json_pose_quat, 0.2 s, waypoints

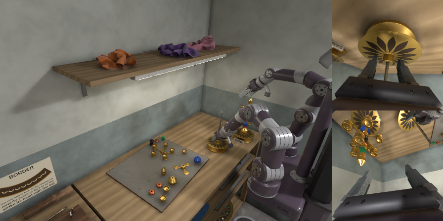R 372 -271 378, 59 -15 -79, 25 97 0, 94. L 450 -111 65, 49 -37 -79, 61 79 0, 54. Base. Camera -61 1011 843, 60 -67 -43, -74 -67 2
{"right": {"position": [0.372, -0.271, 0.378], "rotation": [0.322, 0.119, 0.939, -0.039], "gripper": 0.094}, "left": {"position": [0.450, -0.111, 0.065], "rotation": [0.307, 0.305, 0.895, -0.104], "gripper": 0.054}, "base": [0.000, 0.000, 0.000]}

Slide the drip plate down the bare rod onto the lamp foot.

{"right": {"position": [0.372, -0.272, 0.378], "rotation": [0.318, 0.119, 0.940, -0.040]}, "left": {"position": [0.449, -0.110, 0.066], "rotation": [0.304, 0.304, 0.897, -0.101], "gripper": 0.065}}
